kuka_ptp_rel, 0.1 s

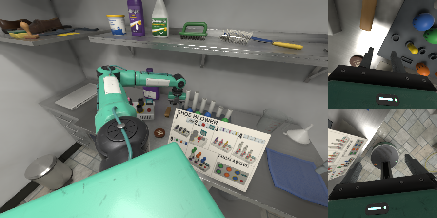R joints 111 25 -92 106 -70 92 -99, 500 -39 358, 0 0 -100, 0 -100 0, 110. L joints 86 93 -98 103 87 -79 68, 432 610 134, -1 0 -100, 85 -53 -1, 44. Torso joints 759. Base. Head 65 40. Camera 91 80 659, 32 69 -65, 91 -42 0

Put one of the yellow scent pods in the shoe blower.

L: PTP_REL {A1 -0.61, A2 -3.07, A3 0.19, A4 -1.16, A5 -0.56, A6 0.47, A7 1.32}
